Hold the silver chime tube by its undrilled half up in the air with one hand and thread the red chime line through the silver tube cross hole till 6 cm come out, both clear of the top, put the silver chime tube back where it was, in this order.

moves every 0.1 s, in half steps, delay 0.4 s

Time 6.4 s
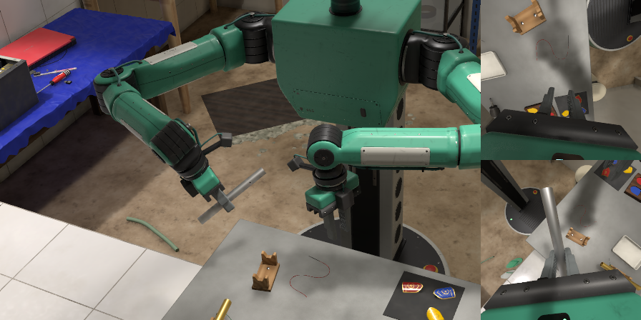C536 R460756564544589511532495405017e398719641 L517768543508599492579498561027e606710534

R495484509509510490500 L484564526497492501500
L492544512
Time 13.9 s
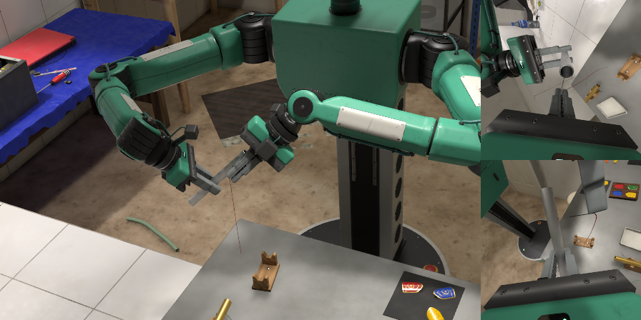C536 R456747569564576511509507401017e393721650 L464730553423562485563574477002e594712533

hold
hold
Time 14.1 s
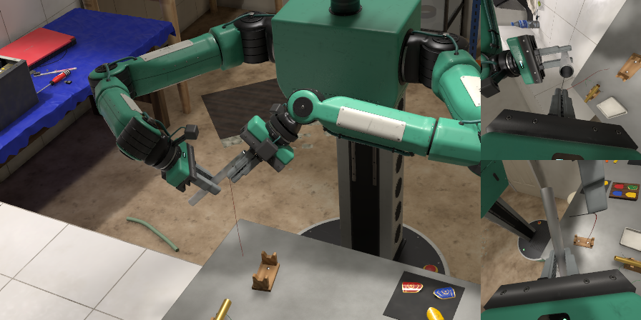C536 R456747568564576511509507401017e393721650 L464730553423562485563574477002e594712533

hold
hold
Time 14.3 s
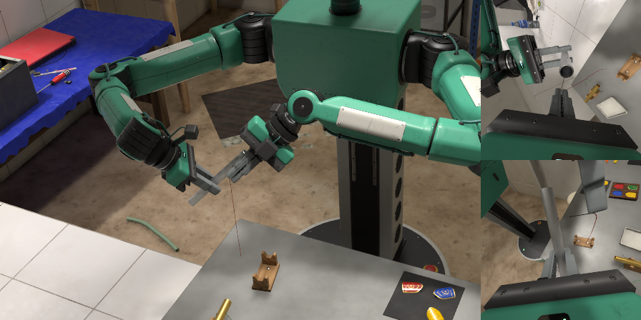C536 R456747568564576511509507401017e393721650 L464730553423562485563574477002e594712533

hold
hold
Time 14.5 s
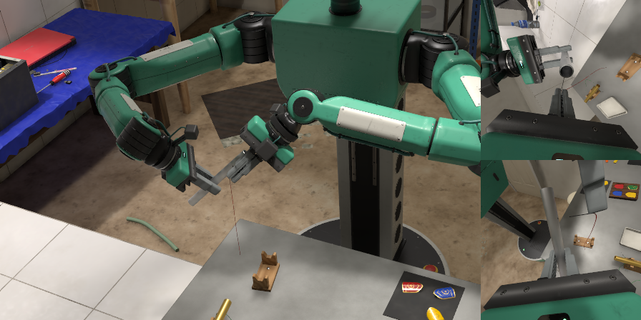C536 R456747568564576511509507401017e393721650 L464730553423562485563574477002e594712533

hold
hold
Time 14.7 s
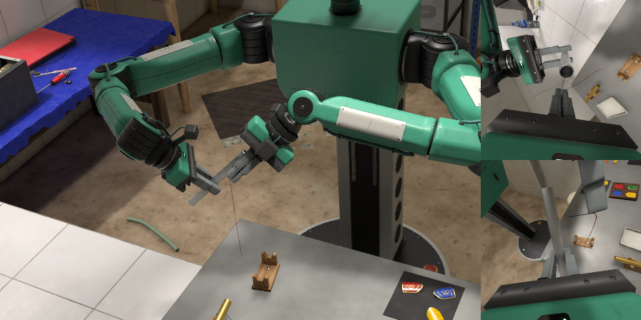C536 R456747568564576511509507401017e393721650 L464730553423562485563574477002e594712533

hold
hold
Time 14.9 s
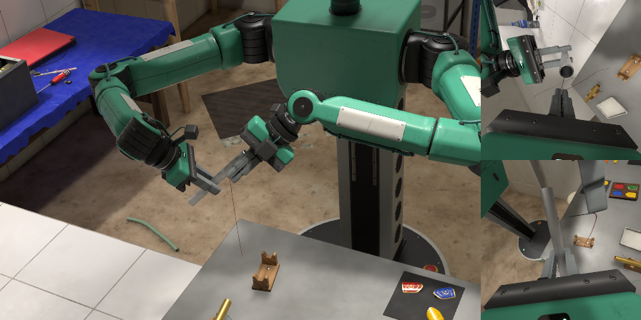C536 R456747568564576511509507401017e393721650 L464730553423562485563574477002e594712533

L500498506
L501498511500502500500
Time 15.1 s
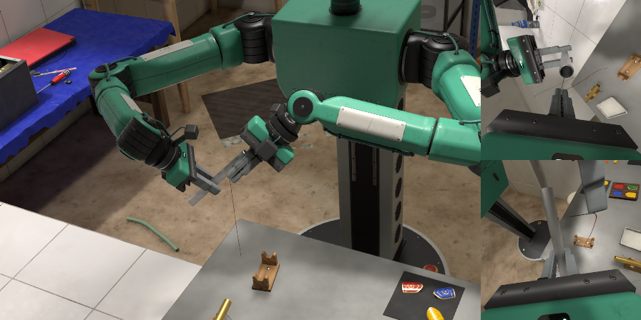C536 R456747568564576511509507401017e393721650 L464730553423562485563574477002e594712533

L502496515
L501496517
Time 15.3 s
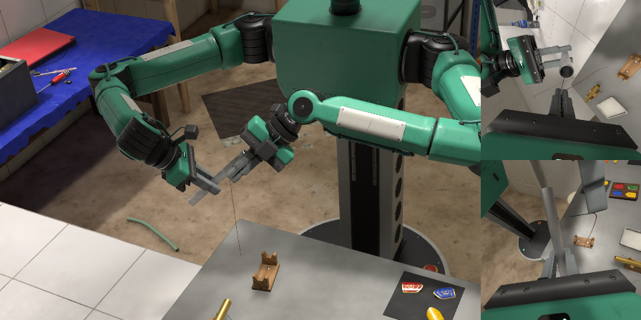C536 R456747568564576511509507401017e393721650 L464730553423562485563574477002e594712533

L502498513
L503500509
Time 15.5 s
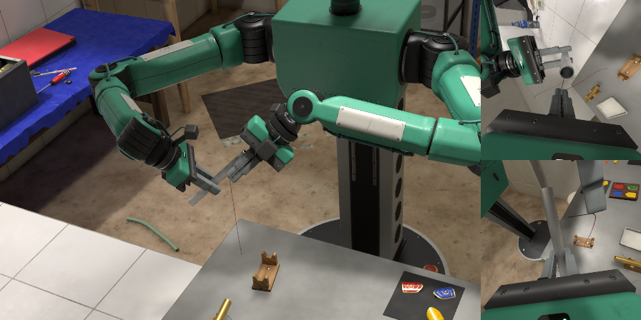C536 R456747568564576511509507401017e393721650 L464730554423562485563574476002e594712533

hold
hold
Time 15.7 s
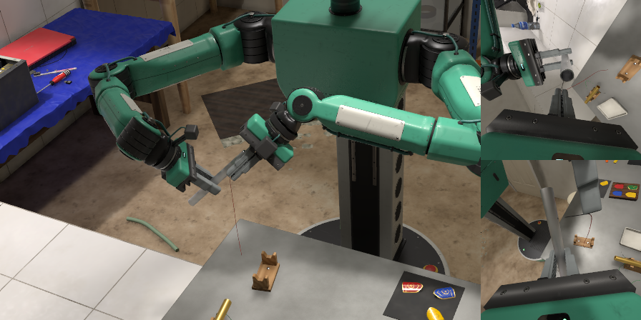C536 R456747568564576511509507401017e393721650 L464730555423562486563574476002e593712533

hold
hold
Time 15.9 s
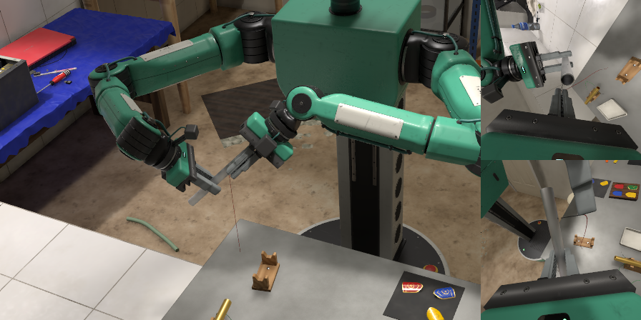C536 R456747569564576511509507401017e393721650 L464730556423562486563574476002e593712533

hold
hold
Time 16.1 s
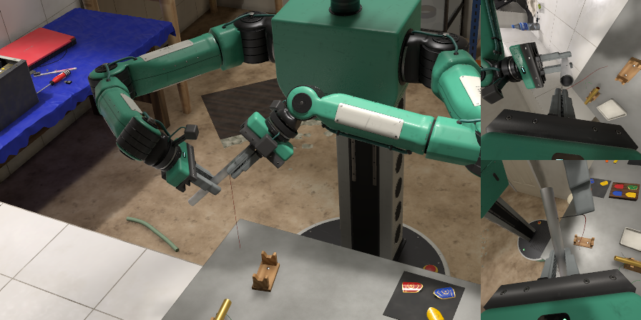C536 R456747568564576511509507401017e393721650 L464730557423562486563574476002e593712533

hold
hold
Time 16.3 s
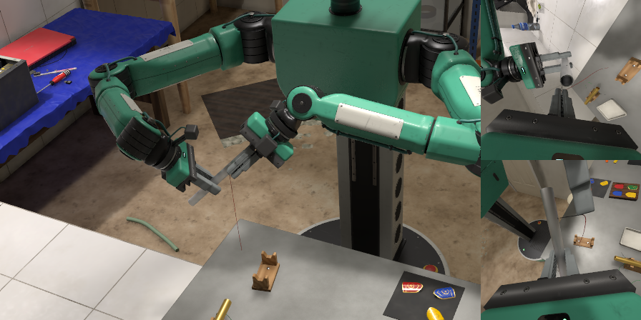C536 R456747568564576511509507401017e393721650 L464730557423562486563574476002e593712533

hold
hold
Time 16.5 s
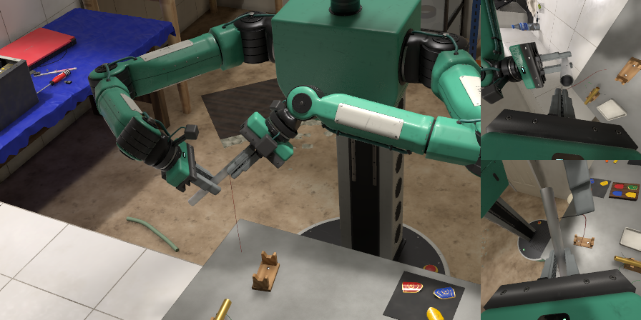C536 R456747568564576511509507401017e393721650 L464730557423562486563574476002e593712533

hold
hold
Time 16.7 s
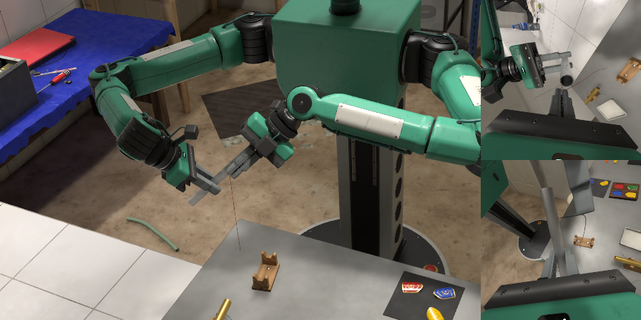C536 R456747568564576511509507401017e393721650 L464730557423562486563574476002e593712533

L501498503
hold
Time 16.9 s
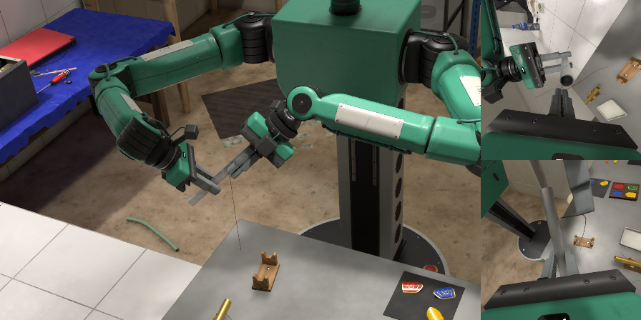C536 R456747568564576511509507401017e393721650 L464730557423562486563574476002e593712533

L503500505
L503500509
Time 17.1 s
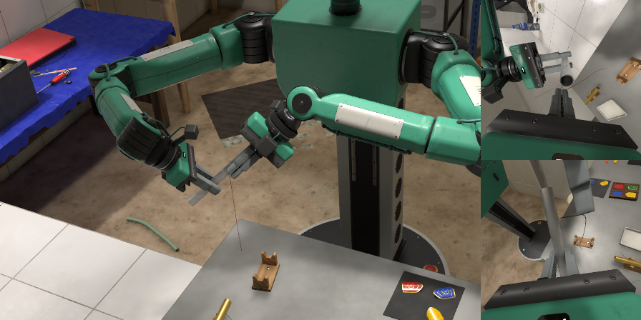C536 R456747568564576511509507401017e393721650 L464730557423562486563574476002e593712533

L503500511
L502500513
L504502516
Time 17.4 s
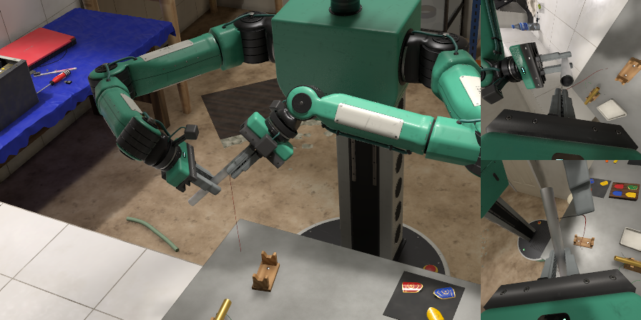C536 R456747568564576511509507401017e393721650 L464730557423562486563574476002e593712533

L504502516
L504500514
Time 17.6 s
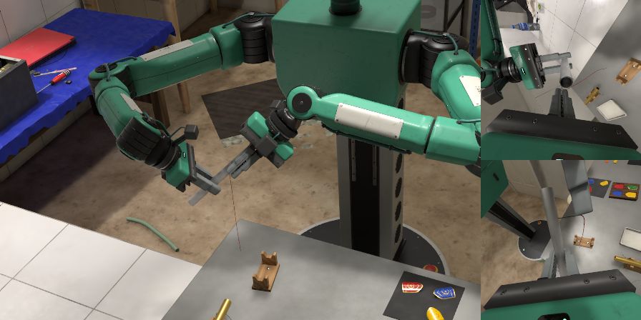C536 R456747568564576511509507401017e393721650 L465730558423562486563574476002e592712533

L502500513
L502502513503502499500
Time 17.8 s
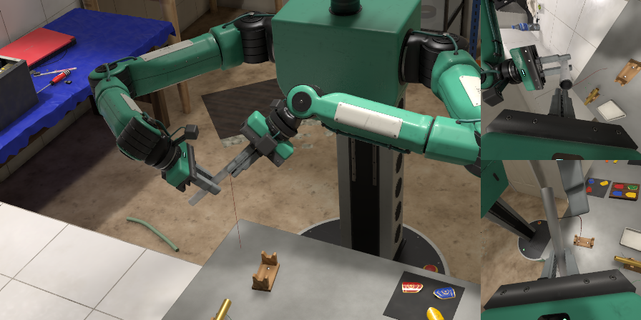C536 R456747569564576511509507401017e393721650 L465730558423562486563574476002e592712533

L503502511505508497500
L501502509507510498500
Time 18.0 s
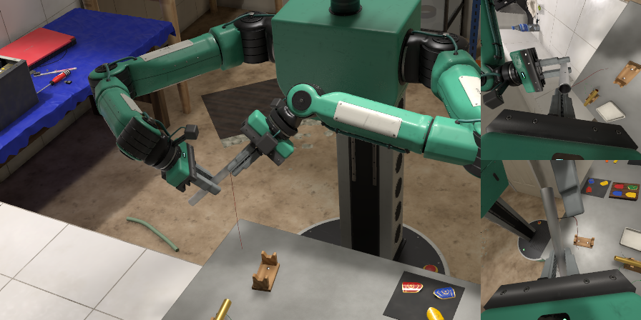C536 R456747569564576511509507401017e393721650 L465731560423562486563574476002e592712533

L500500506509510499500
L500500506507506498500
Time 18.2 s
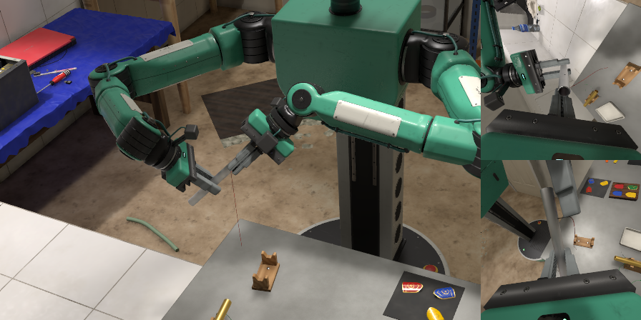C536 R456747569564576511509507401017e393721650 L465731562423562486563574476002e591712533

hold
L501498503500502500500
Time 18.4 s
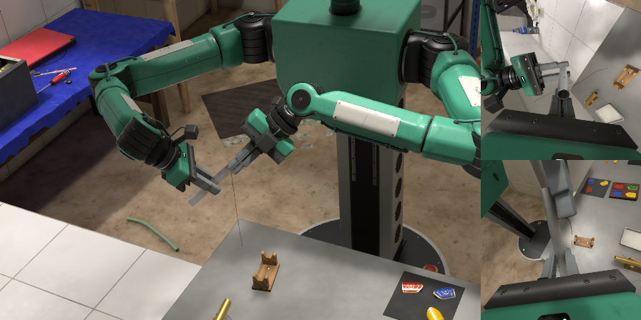C536 R456747569564576511509507401017e393721650 L465731562423563489563574476002e592712533

L501498503
hold
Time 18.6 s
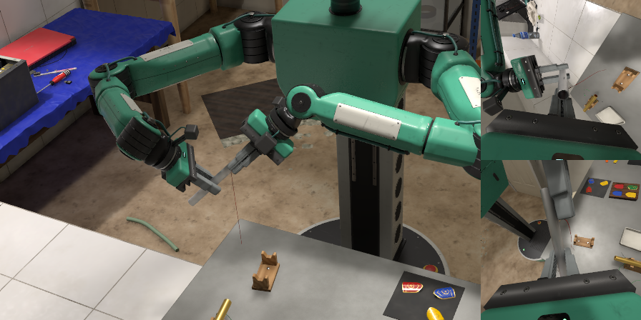C536 R456747568564576511509507401017e393721650 L465732563423563494563574476002e592713533

hold
hold
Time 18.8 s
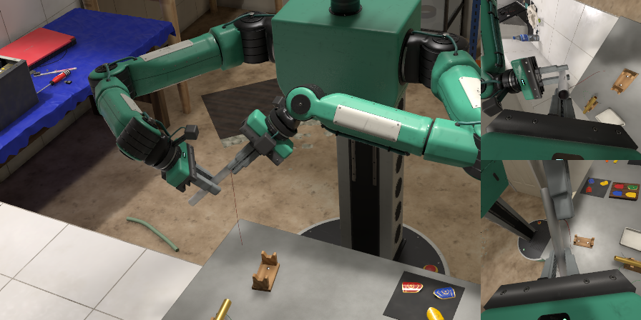C536 R456747568564576511509507401017e393721650 L465732563423564495563574476002e592713533

hold
hold
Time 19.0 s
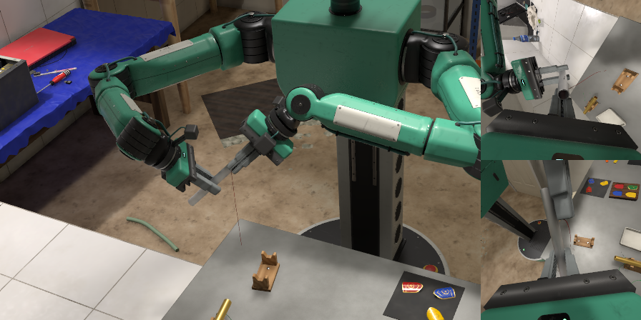C536 R456747569564576511509507401017e393721650 L465732563423564496563574476002e592713533

hold
hold
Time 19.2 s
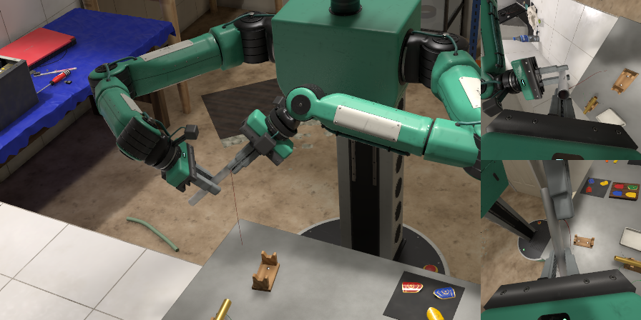C536 R456747568564576511509507401017e393721650 L465732563423564496563574476002e592713533

hold
hold
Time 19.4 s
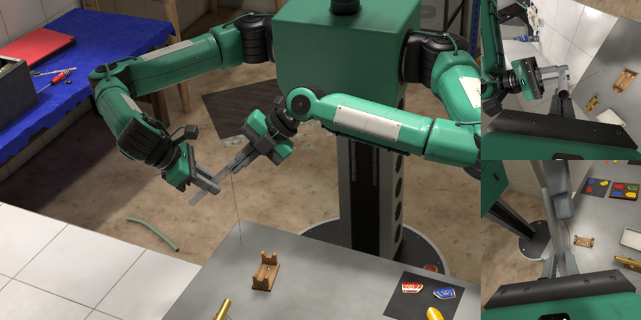C536 R456747569564576511509507401017e393721650 L465732563423564496563574476002e592713533

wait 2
L502498501500500500510
L502498501500500500505
